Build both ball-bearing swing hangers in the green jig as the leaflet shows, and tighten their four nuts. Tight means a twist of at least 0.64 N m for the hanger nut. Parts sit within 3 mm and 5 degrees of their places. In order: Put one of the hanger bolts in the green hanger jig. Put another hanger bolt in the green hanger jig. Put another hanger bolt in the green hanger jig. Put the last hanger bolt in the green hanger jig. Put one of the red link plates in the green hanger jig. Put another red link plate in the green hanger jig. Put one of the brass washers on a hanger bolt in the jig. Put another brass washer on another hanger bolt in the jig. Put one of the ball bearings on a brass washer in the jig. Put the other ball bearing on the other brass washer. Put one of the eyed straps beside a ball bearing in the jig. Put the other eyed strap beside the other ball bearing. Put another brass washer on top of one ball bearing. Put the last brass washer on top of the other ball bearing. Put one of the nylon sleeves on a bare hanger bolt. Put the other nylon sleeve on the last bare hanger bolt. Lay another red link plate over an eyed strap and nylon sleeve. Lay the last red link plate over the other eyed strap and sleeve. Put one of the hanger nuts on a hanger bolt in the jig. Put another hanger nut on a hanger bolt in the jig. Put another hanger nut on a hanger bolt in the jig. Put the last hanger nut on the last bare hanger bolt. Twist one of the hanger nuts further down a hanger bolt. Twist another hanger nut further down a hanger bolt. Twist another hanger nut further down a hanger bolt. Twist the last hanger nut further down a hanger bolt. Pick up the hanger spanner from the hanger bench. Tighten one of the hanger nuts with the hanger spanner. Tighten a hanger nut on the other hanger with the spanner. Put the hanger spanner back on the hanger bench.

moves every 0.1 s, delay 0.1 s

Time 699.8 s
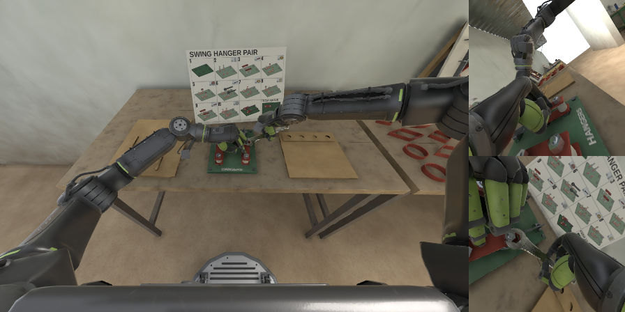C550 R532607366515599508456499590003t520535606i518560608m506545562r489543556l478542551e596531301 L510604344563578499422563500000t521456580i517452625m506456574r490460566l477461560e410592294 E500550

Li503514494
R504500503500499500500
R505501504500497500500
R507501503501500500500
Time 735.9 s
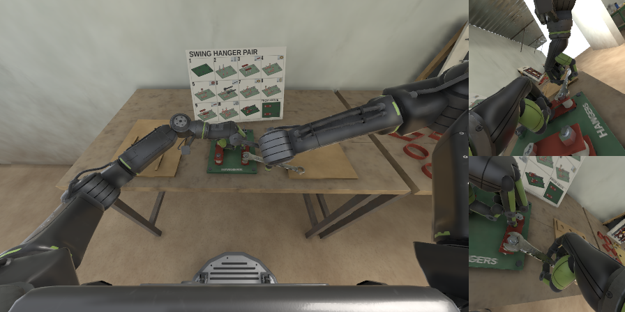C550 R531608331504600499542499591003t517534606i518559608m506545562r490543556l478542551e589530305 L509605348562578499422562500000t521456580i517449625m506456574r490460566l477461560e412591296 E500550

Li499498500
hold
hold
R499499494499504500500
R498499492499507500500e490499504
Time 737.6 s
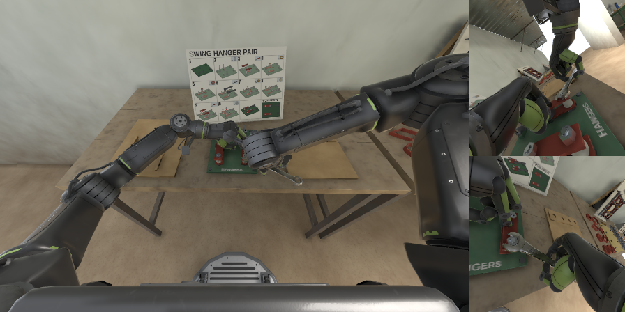C550 R529608326504600498561499580003t517534606i518559608m506545562r490543556l478542551e582530308 L509605348562578499422562500000t521456580i517449625m506456574r490460566l477461560e412591295 E500550

R498499495500503500500
R496499492500507500500
R495499491499509500500
R495500492499509500500
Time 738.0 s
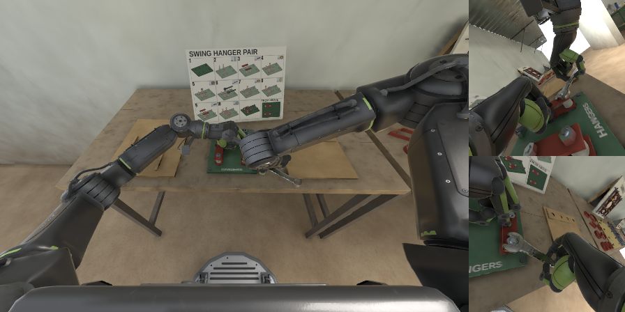C550 R528608325504600498566499575003t517534606i518559608m506545562r490543556l478542551e579531309 L509605348562578499422562500000t521456580i517449625m506456574r490460566l477461560e412591295 E500550

R496500493
hold
R499499496500500500500t505522487i506476483
hold
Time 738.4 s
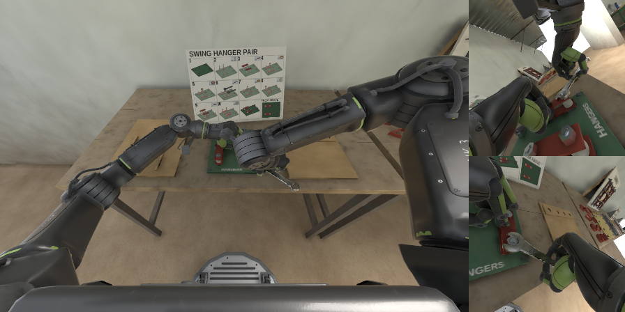C550 R527608324504600498571498571003t517534606i518559608m506545562r490543556l478542551e578532310 L509605348562578499422562500000t521456580i517449625m506456574r490460566l477461560e412591295 E500550

hold
R497500495499504500500
R495500493499507500500
R493500492500509500500e486499504
R493499492500509500500e484493502
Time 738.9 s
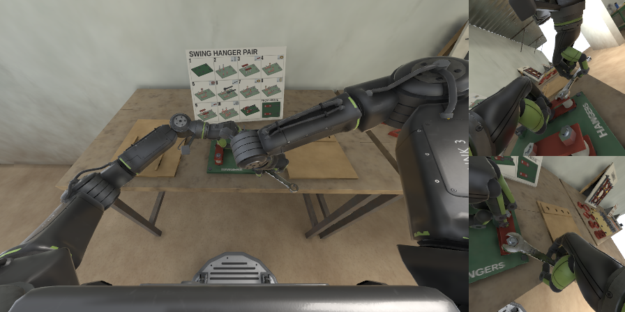C550 R526609323504600497577498564003t517534606i518559608m506545562r490543556l478542551e574532311 L509605348562578499422562500000t521456580i517449625m506456574r490460566l477461560e412591295 E500550

R495499494
Li499498500
hold
hold
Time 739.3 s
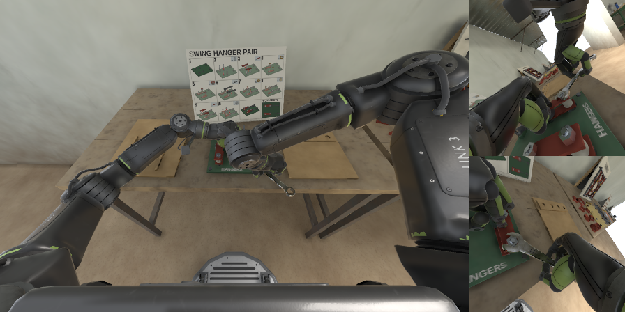C550 R525608322504600497580498560003t517534606i518559608m506545562r490543556l478542551e572530311 L509605348562578499422562500000t521456580i517449625m506456574r490460566l477461560e412590296 E500550

R496500495500504501500
R494500493500508501500e488495501 Li499498500
R492499492499509500500e484492501 Li499498500
R492499493499508500500e485494501 Li499498500
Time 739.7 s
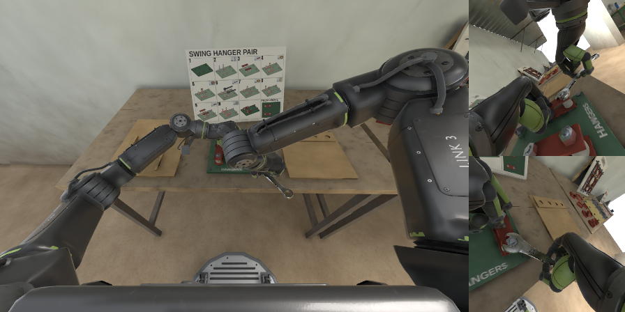C550 R524608320504600496586499551003t517534606i518559608m506545562r490543556l478542551e569529311 L509605348562578499422562500000t521456580i517450625m506456574r490460566l477461560e412591295 E500550

R494500495500505500500 Li499498500
Li499498500
Li499498500
Li499498500
R498499497 Li499498500
R500499498499496501500 Li499498500
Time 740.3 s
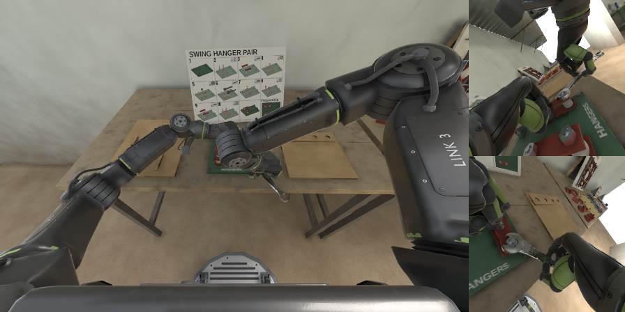C550 R523609320504600497587498549003t517534606i518559608m506545562r490543556l478542551e567528311 L509605348562578499422562500000t521456580i517450625m506456574r490460566l477461560e412591295 E500550

R501499500499493500500 Li499498500
R501500500500495500500 Li499498500
Li499498500
R500499499
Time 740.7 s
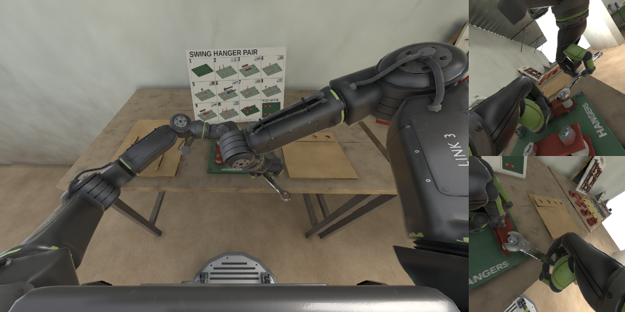C550 R524609321504600497584499555004t518533607i518559608m506545562r490543556l478542551e569528311 L509605348562578500422562500000t521456580i517449625m506456574r490460566l477461560e412591296 E500550

hold
hold
R498498497500503500500 Li499499500
R497498496500505500500
R500498497499501500500
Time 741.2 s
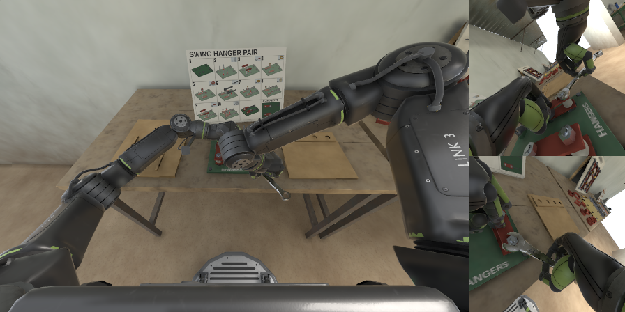C550 R524608320504600497586498551003t518533607i518559608m506545562r490543556l478542551e568528311 L509605348562578499422562500000t521456580i517449625m506456574r490460566l477461560e412591296 E500550

R503499498499496501500
R504499499500494501500
R505498499500495500500
R503498497500500500500
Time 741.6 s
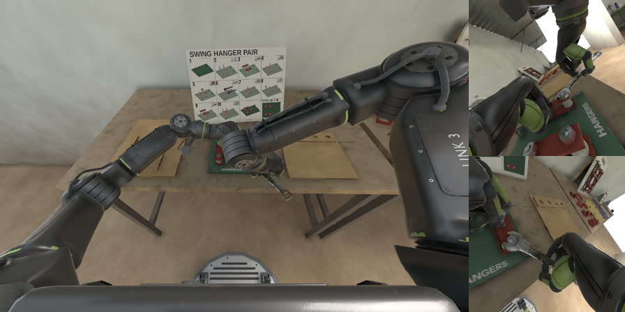C550 R525608321504600497582499557004t519533607i518558608m506545562r490543556l478542551e570528310 L509605348562578499422562500000t521456580i517449625m506456574r490460566l477461560e412591296 E500550

R500499495500505500500
R499499493499506500500
R500499493499505500500
R502499495499500500500 Li499500499
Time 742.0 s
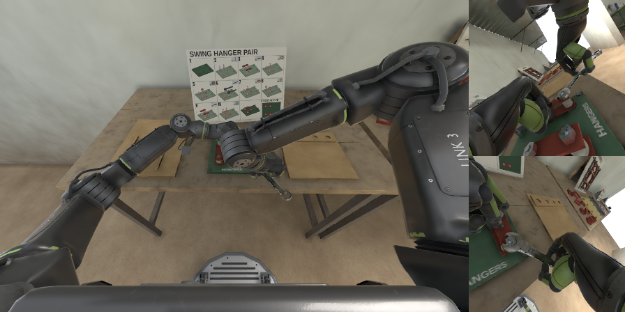C550 R524608320504600497586499551004t519533607i518559608m506545562r490543556l478542551e569528310 L509605348562578499422562500000t521456580i517449625m506456574r490460566l477461560e412591295 E500550

R505499496500496500500
R507499497500494500500
R507500497499495500500
R505500495499500500500
